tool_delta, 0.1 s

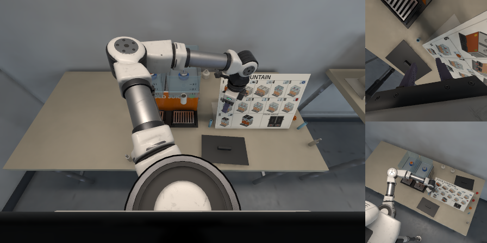R 205 529 416, 0 100 0, 50 0 87, 48. Base. Head 0 58. Camera 726, 0 85 53, 100 0 0

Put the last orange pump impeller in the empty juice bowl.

R499500500 B494474500 E500500
